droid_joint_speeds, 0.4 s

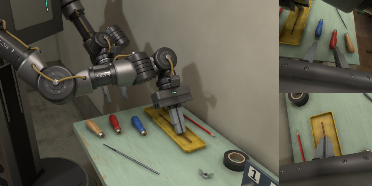R joints 51 2 -43 64 -11 -97 -91, 708 -160 21, 40 -42 -82, -73 -68 0, 4. L joints 32 -2 -39 108 -72 -68 -104, 489 -108 64, 50 -57 -65, -75 -66 0, 46. Torso joints 713. Camera 815 -855 474, -28 85 -43, 95 31 0

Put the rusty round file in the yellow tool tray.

[0.00, 0.00, 0.00, 0.00, 0.00, 0.00, 0.00, 0.85, 0.00, 0.00, 0.00, 0.00, 0.00, 0.00, 0.00, 0.58, 0.000]
